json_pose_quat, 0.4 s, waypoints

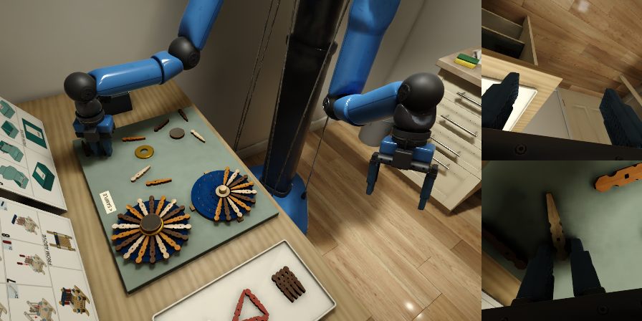R 583 -288 33, 0 0 -100, -67 75 0, 23. L 325 461 201, 29 29 -91, -4 96 29, 94. Base. Camera 873 402 693, -59 -38 -72, -61 79 8
{"right": {"position": [0.583, -0.288, 0.033], "rotation": [0.000, 0.356, -0.934, 0.001], "gripper": 0.023}, "left": {"position": [0.325, 0.461, 0.201], "rotation": [0.146, 0.001, 0.978, 0.147], "gripper": 0.094}, "base": [0.000, 0.000, 0.000]}

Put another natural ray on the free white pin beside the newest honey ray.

{"right": {"position": [0.583, -0.288, 0.032], "gripper": 0.000}}
